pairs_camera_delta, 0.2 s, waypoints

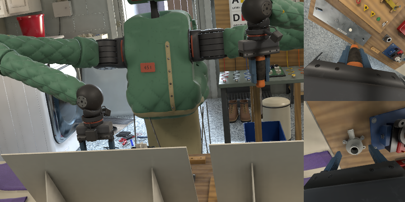R -173 189 1346, 11 96 27, 98 -6 -20, 83. L 329 -69 1242, 12 96 26, -98 16 -13, 29. Camera 584, -12 -96 -27

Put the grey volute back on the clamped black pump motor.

R: position x=+3 y=+22 z=+5 rotation rx=+0.0 ry=+0.2 rz=-0.4 | L: position x=+0 y=+0 z=+0 rotation rx=-0.1 ry=-0.6 rz=-0.2 grip=-29
